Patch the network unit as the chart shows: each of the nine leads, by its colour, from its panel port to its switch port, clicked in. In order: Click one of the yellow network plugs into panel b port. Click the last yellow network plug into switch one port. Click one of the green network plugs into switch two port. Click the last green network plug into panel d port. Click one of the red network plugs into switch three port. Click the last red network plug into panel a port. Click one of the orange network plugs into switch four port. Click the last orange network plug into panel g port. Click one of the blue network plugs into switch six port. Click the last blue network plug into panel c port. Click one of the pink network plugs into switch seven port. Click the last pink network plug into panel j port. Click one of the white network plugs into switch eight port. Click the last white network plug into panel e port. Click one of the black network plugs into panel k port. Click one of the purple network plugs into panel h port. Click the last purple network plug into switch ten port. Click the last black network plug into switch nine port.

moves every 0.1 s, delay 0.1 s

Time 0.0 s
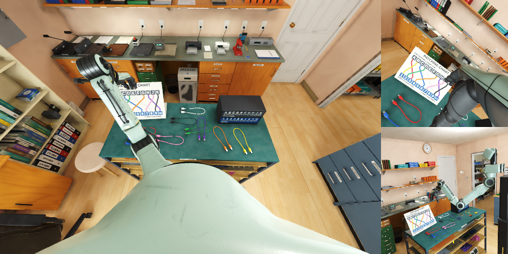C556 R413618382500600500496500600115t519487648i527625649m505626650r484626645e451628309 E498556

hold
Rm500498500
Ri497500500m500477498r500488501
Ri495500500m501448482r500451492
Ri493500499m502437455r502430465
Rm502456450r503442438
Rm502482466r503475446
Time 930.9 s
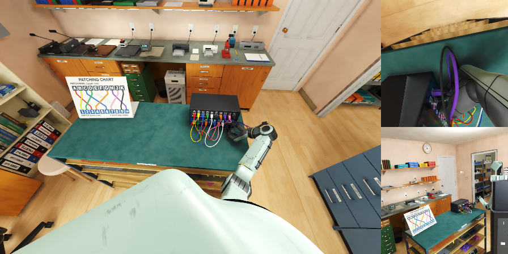C552 R565673388436507576487597480010t520536649i521578650m508553590r487549579e547649283 E559552

R499500500500500499500i500498499
R499500499501500498500m500500502
R500500499501500496500m500499501
R500500499502500494500m500499500
R500500499502500494500i500499500
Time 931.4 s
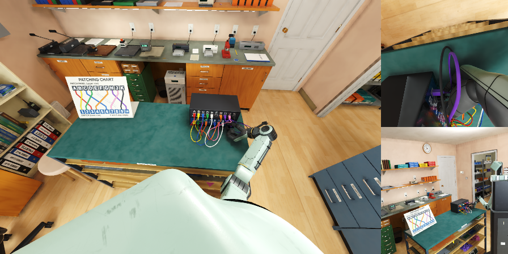C552 R565673388436509576491598481008t520537649i521576650m508552595r487549579e546650282 E559552

R499499499501500495500m500500499
R499499499501500496500m500500498
R500500500
Rm500501498
Rm500501497
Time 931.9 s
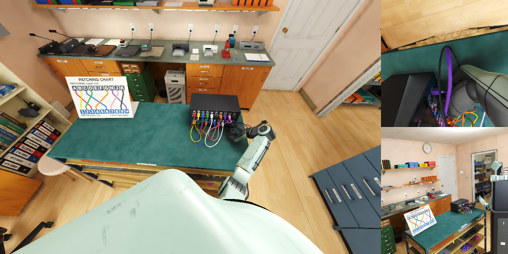C552 R565673387437513576499599483007t520537649i521575650m508551592r487549579e544652281 E559552

Rm500501497
Rt500505499i500497500
Rt500506499i501496500
Rt500505500i500501500m500500501
Rt500503500m500500501
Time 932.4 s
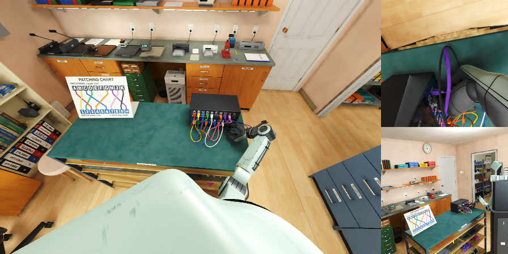C552 R565673387437512576499599483003t520541648i521574650m508552589r487549579e545652281 E559552

Rt500503500
Rt500504500
hold
Rt500504500
Rt500504499i500495499
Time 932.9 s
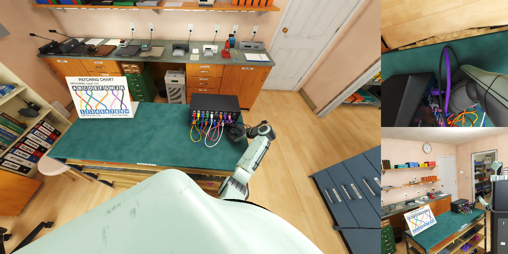C552 R565673387437512576499599483000t520546649i521576650m508553590r487549579e545652281 E559552

Rt502517494i503482495m500500497r500500497
Rt503528487i505471488m500499496r500500496
Rt504532485i506468486m500500496
Rm500500496r500500497
Rm500500496r500500497
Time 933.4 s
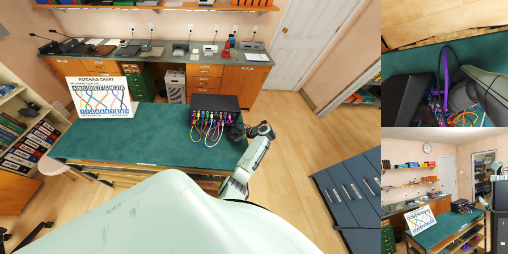C552 R565673388437512576499599483000t520548648i521573650m508553586r487549576e545651281 E559552

Rm500500496r500500497
Rm500500496r500501497
Rm500500496r500501497
hold
Rm500500497r500501497
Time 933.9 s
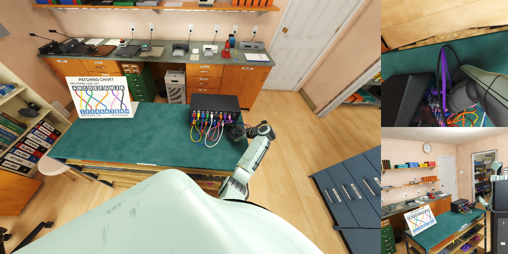C552 R565673387437512577499599483000t520548648i521572650m508553579r487550571e545652281 E559552

hold
R500499501498500500500m500501498
R499499503495500501500r499501499
R499498505494500501500
R500498507494500500500
R498498508494503500500
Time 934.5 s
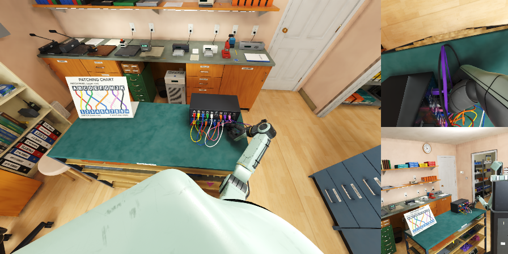C552 R565673388437516576498597478000t519548648i521573650m508554576r486551568e545650283 E559552

R496500509495507499500
R497500510495504500500
R500499510493496501500
R502498511494491502500
R503498511496489502500
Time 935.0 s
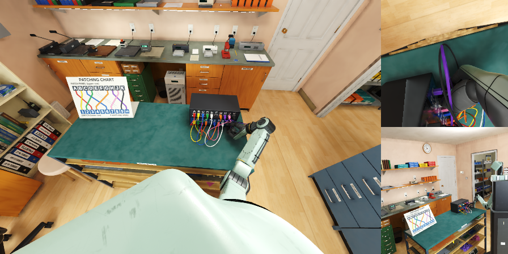C552 R565672390439524575496594467000t517550647i521573650m508554576r486551568e547647289 E559552

R501499509499495501500
R497500507501504498500
R494501505502509497500
R492501505503510497500
R494500506502505499500
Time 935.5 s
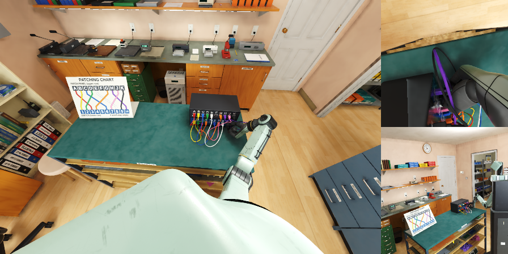C552 R565672390437526573497593464000t515551647i521574650m508554576r486551568e548645290 E559552

R498499508500497501500
R501500509499491502500
R503501509498489502500
R501501508499495501500
R497500506501504499500
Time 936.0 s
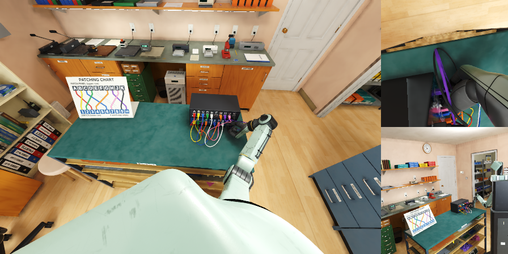C552 R565672391432526569498593463000t515551647i521574650m508554576r486551568e550642293 E559552

R493500505502509497500
R492499504502510497500
R494500505502505499500
R498501507500496501500
R500500507499494502500
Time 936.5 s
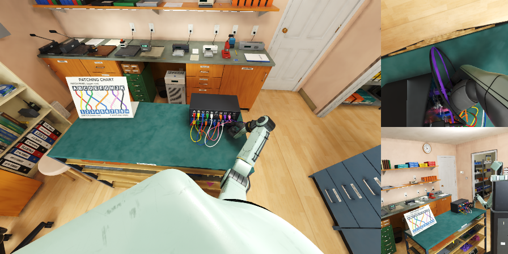C552 R565672391441526576496594465000t516551647i521574650m508554576r486551568e546647288 E559552

R499500506500497501500
hold
hold
hold
hold
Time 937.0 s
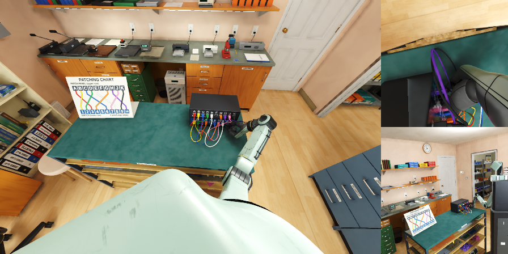C552 R565672391436526573497593464000t516551647i521574650m508554576r486551568e548645290 E559552

hold
R498500506
hold
R498500506
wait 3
R498501503503500499500
R499501500507500499500
R499501498508500499500
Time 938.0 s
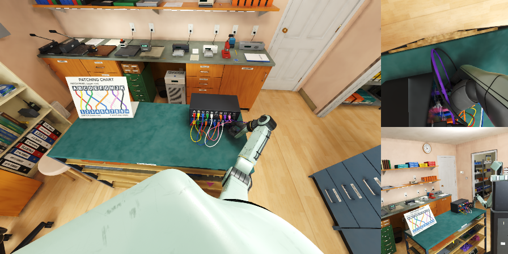C552 R565672391437524574497594467000t516551647i521574650m508554576r486551568e548645290 E559552

R500501496507500500500
R500500497505499500500
R500499498
hold
R500500498
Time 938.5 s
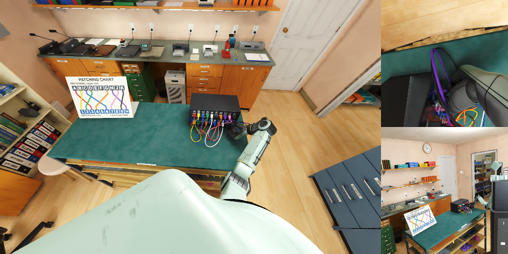C552 R565672389436518575498597475000t518550647i521574650m508554576r486551568e546648285 E559552

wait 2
Rt505526488i505470487m500500501r500500501
Rt503511495i503482494m500500502r501498505
Rt501493500i499497499m500500509r501497508
Rt500487501i496502500m500498513r500499506
Rt500488501i498503500m500498509r500499507
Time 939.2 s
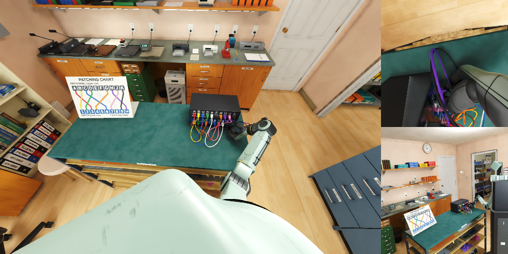C552 R565672389436518575498597475000t519547647i523573650m508554579r487549573e547649285 E559552

Ri498503500m499500506
Rt500498501m499501506
Rm499501506
Ri500499500
Rt500501500m500501502
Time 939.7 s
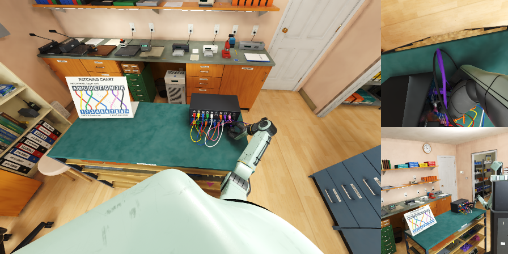C552 R565672389436518575498597475010t519536649i520577650m508552592r487548579e547649285 E559552

R502499498m500500501
R506498493i500499500
R511497487i500498500m500500499
R514496483i500497499m500500499
R514496483i500499500m500500498
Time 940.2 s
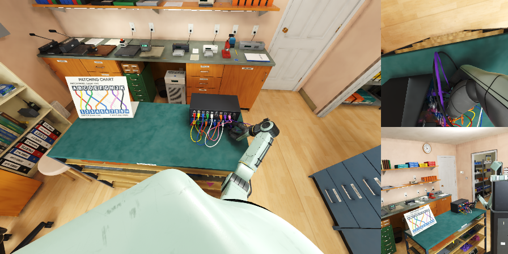C552 R568671386436518575498597475009t519537649i521577651m508552593r487548579e548649283 E559552

R512497486m500500498
R508497491m500500498
R503499496i500499499m500500498
hold
hold
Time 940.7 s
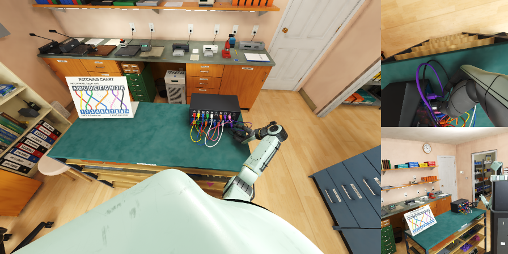C552 R573670380436518575498597476009t519537649i521576650m508553591r487548579e550649281 E559552

hold
R501498494
R502497487
R503496481
R503495478
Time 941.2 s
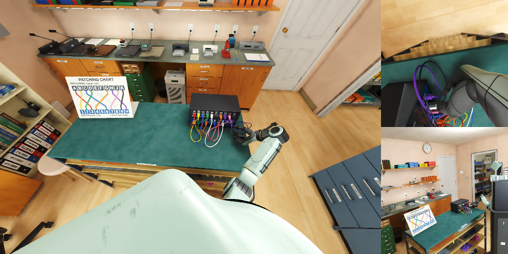C552 R573669376436518575498597475008t519537649i521575650m508553590r487548579e549650279 E559552

R503495478
R502495479
R502495483
R501497487
R501499493
